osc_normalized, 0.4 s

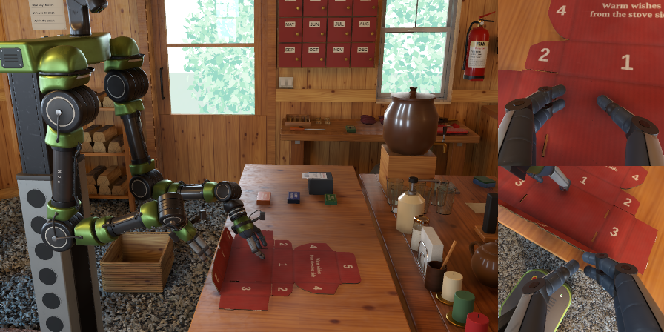R 415 -121 914, 48 22 -85, 57 -81 12, 5, tips 0 -12 146, 12 11 147, -12 11 147. L 577 66 845, 49 19 -85, 11 -98 -16, 46, tips 0 32 146, 12 -30 147, -12 -30 147. Base. Camera 716 -1502 1650, -11 95 -30, 99 11 -1

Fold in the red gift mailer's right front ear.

[-0.030, -0.074, -0.059, 0.324, 0.216, -0.252, 0.92, 0.000, 0.000, 0.000, 0.000, 0.000, 0.000, 0.000, 0.000, 0.000, 0.000, 0.000, 0.000, 0.000, 0.000, 0.000, 0.13, 0.000, 0.000, 0.000, 0.000, 0.000, 0.000, 0.000, 0.000, 0.000, 0.000, 0.000, 0.000]
